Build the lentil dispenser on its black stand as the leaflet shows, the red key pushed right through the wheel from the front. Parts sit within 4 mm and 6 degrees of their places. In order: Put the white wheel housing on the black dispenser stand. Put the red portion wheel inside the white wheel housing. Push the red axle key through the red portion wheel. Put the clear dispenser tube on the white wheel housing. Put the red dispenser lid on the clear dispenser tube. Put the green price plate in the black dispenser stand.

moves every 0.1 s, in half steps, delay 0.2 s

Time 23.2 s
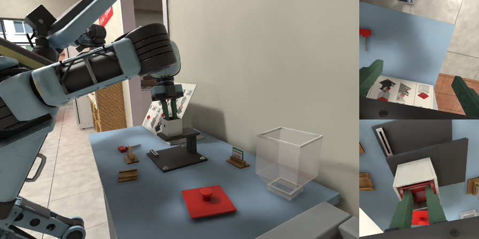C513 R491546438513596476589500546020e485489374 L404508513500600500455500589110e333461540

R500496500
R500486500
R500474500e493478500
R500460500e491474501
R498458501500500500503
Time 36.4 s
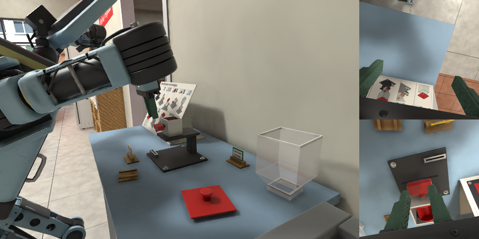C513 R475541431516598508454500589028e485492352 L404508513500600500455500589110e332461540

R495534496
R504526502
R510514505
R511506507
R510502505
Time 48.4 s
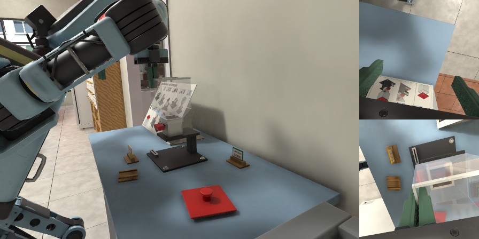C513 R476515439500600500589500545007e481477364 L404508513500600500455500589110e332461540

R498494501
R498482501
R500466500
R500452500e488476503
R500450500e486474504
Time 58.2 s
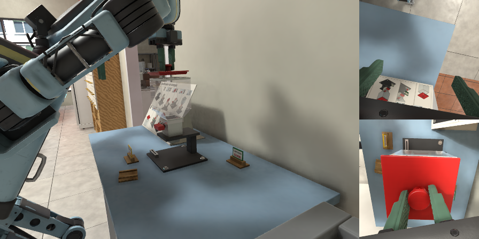C513 R490500439500600500574500567030e478472368 L405508513500600500455500589110e332461540

R500514500
R500508500
R500504500
hold
hold
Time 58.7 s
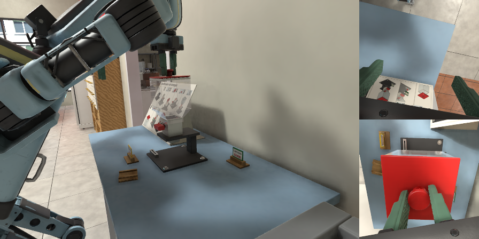C513 R491504439500600500574500567030e480474367 L405508513500600500455500589110e333461540

R500500500500500500516
hold
hold
hold
R500498500
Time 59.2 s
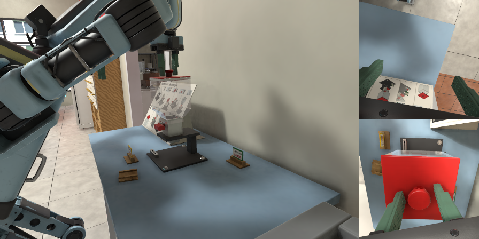C513 R491504439500600500574500567046e480475367 L404508513500600500455500589110e332461540

R500492500
R500482500
R500466500
R500458500
R498464501
R500476500
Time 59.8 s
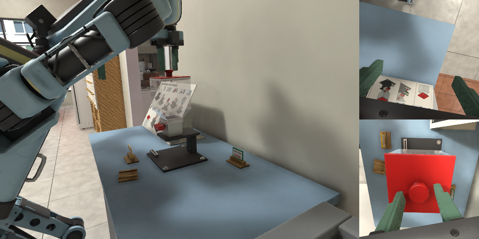C513 R491500439500600500574500567046e479473368 L405508513500600500455500589110e333461540

R500488500
hold
hold
R510500494500496500500e498496497
R523500488499492498526
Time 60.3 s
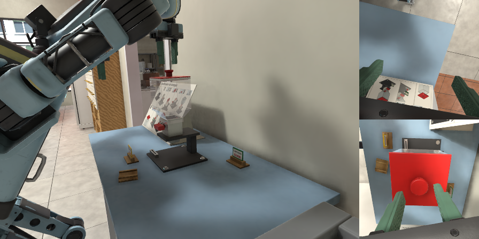C513 R491494439500600500574500567046e477471370 L404508513500600500455500589110e333461540

R543500478497486495500
R561500469494478494500
R581500459493470493500
R596502450491464489500
R604504447492462486500
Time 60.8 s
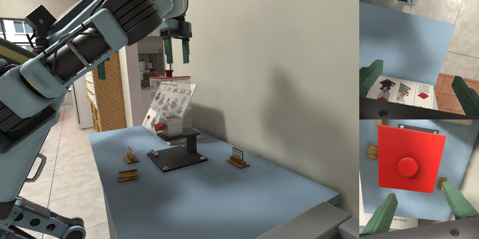C513 R502494433504600497564500577072e478471369 L404508513500600500455500589110e332461540

R603510450493460485500
R590526455494458487500
R574546463495458484500e513522464
R555568475497460483500e514532451
R540588485498460485500e514544444
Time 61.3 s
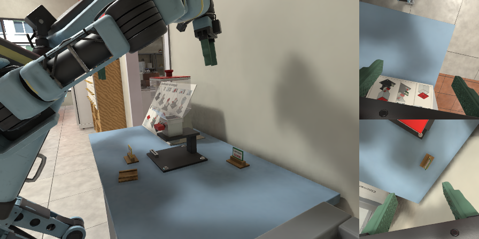C513 R526497421516599494535500594072e480476365 L404508513500600500455500589110e332461540

R525604491498460485500
R517614497499460484500
R513618499502458485500
R511618498503458486500
R511614498504460488500
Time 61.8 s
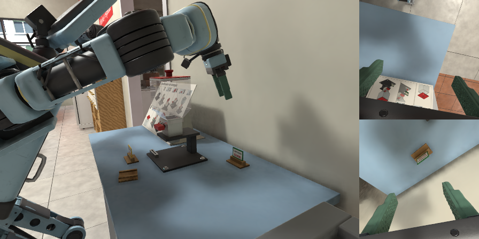C513 R537526417533594502493500600072e484488350 L404508513500600500455500589110e332461540

R510608501504464488500e497552457
R507592500504468488500e497540469
R504574500504474491500e497530473
R504550500504482495500e496526482
R504530500503490498500e497518488
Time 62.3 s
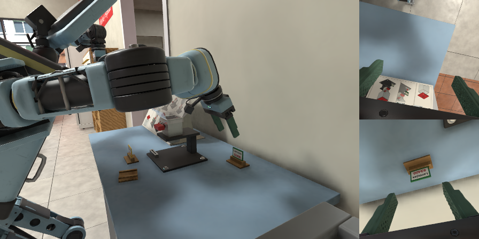C513 R540552417540590517461500592072e484503338 L405508513500600500455500589110e332461540

R501514502502496499500
hold
hold
hold
R509504504
R520510509
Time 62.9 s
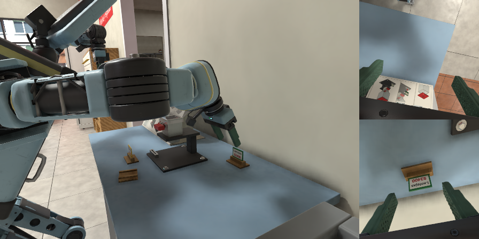C513 R540560417541588522453500588072e484507336 L404508513500600500455500589110e332461540

R529518517
R539524521
R535532518
R525536513501500497500
R513538506
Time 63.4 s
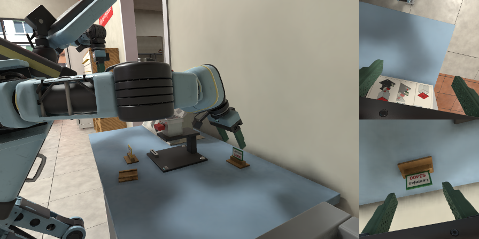C513 R547564420541589522453500588072e486509341 L404508513500600500455500589110e332461540

R504536502
R500528500500500500500
R500518500
R500508500
hold
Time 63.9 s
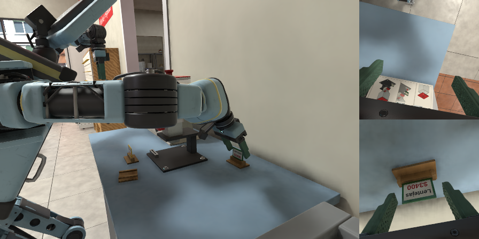C513 R550573422542588522453500588072e487513345 L404508513500600500455500589110e332461540

hold
R500500500500500500460
R500500500500500500460
R500500500500500500460
R500500500500500500460
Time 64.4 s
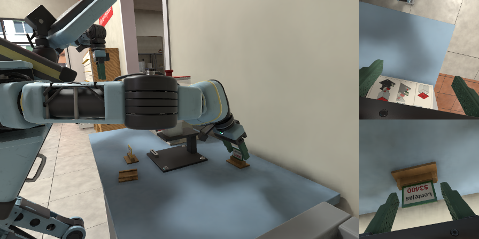C513 R550574422542588522453500588059e487514345 L404508513500600500455500589110e332461540

R500500500500500500490
R500500500500500500490
R500498500500500500490
R500494500
R500486500
R499476498
R495470496
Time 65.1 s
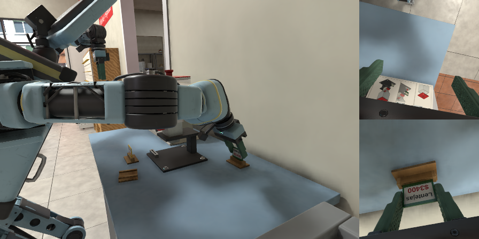C513 R550574422542588522453500588049e487514345 L404508513500600500455500589110e332461540

R489468490
R477472479
R462480465e483486450
R446488451e476488435
R431500439e468494426
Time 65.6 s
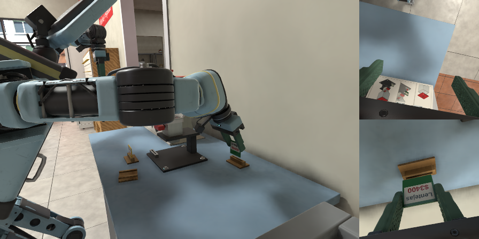C513 R546566418542588522453500588049e486511341 L405509513500600500455500589110e332461540

R423508437
R419508442
R415514454499502503500
R412510472
R407510494
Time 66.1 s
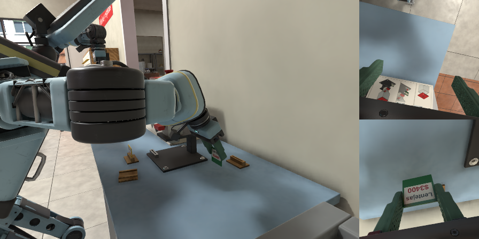C513 R526567403542588522453500588049e476510321 L404509513500600500455500589110e332460540

R404512515
R404510532
R406508542e526494533
R411502551
R419494560
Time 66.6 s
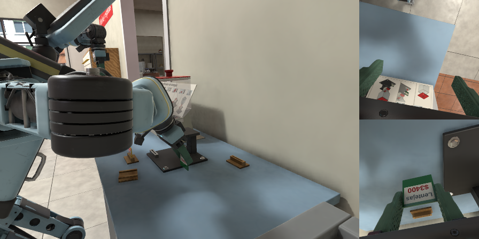C513 R503569404542588522454500589049e473512316 L404508513500600500455500589110e332460540

R427488569
R436482578
R446482583500500500500e538480620
R455488587
R465494581
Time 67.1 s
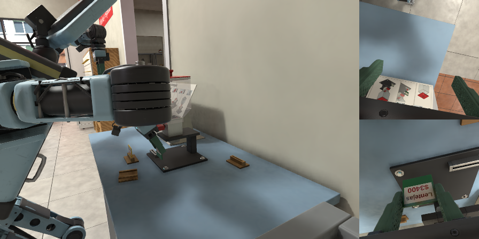C513 R480566424542588522454500589049e485510338 L405508513500600500455500589110e333461540

R475502565
R485506547500500500500
R494508532
R497506518
R500504507
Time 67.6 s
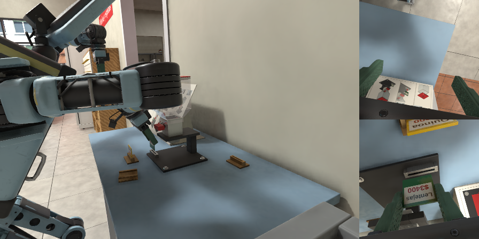C513 R472566442542588521454500589049e489508364 L404509513500600500455500589110e333460540

hold
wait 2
R500502500
R503506501
R503510501
R504510500
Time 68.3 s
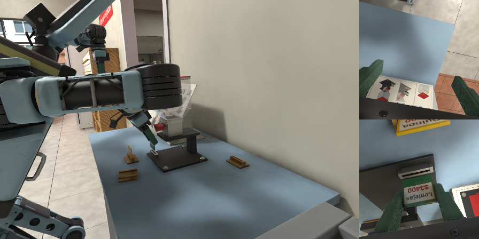C513 R472567443542588522454500589049e489509367 L404508513500600500455500589110e332460540

R503510501
R503508501
hold
hold
hold
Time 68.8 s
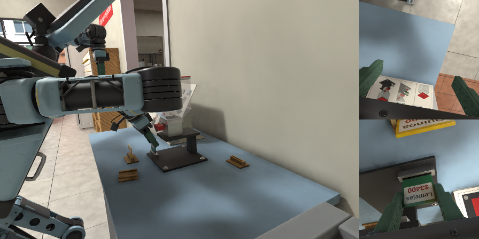C513 R473570444542588521454500589049e489510366 L404508513500600500455500589110e332460540

R500502500
hold
R500506500
R500506500
R500506500
R500504500
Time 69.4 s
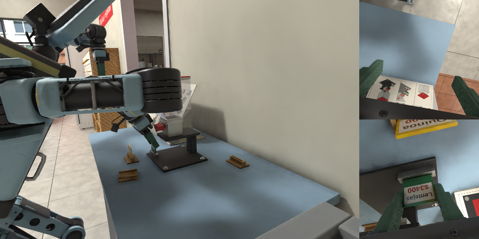C513 R473571444542588521454500589049e489511366 L404508513500600500455500589110e332460540

hold
hold
R500504500
R500506500
R500510500
R500512500502500499500
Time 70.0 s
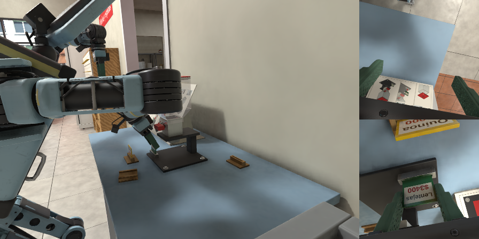C513 R473572444542588521454500589049e489512366 L404508513500600500455500589110e332460540

R500510500
R500508500
hold
hold
R500502500501500502513
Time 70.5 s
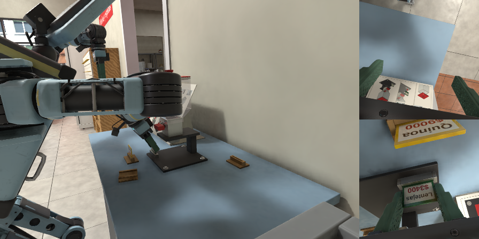C513 R473574444542588522454500589049e489513366 L404508513500600500455500589110e332460540

hold
R500500500500500500500
hold
hold
R497492499
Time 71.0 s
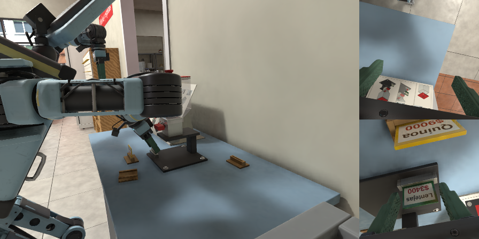C513 R473574444542588522454499589062e489514366 L405508513500600500455500589110e332460540

R492484495
R486470492
R479456489
R473444486
R470438486
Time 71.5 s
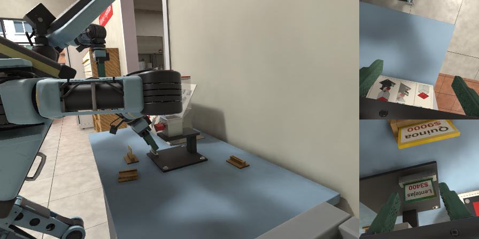C513 R471571443542588522454499589062e489512366 L405508513500600500455500589110e332460540

R469436484
R472440485
R478454488e494462501
R486472492
R493486497
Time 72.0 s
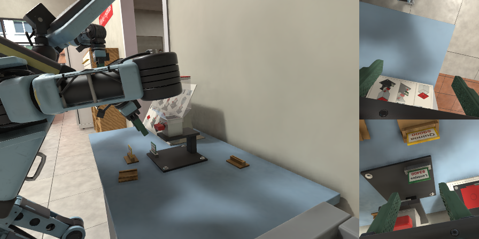C513 R463554439542588522454499589062e489502366 L404508513500600500455500589110e332460540

hold
hold
hold
hold
hold
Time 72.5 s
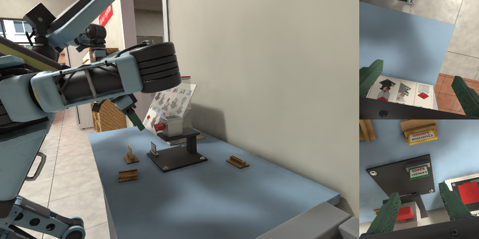C513 R461550438542588522454499589062e488498367 L404509513500600500455500589110e332460541

hold
hold
hold
hold
hold
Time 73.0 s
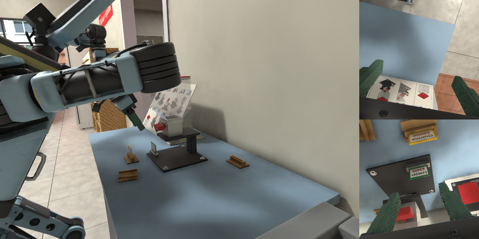C513 R461550438542588522454499589062e488498367 L404508513500600500455500589110e332460540

done
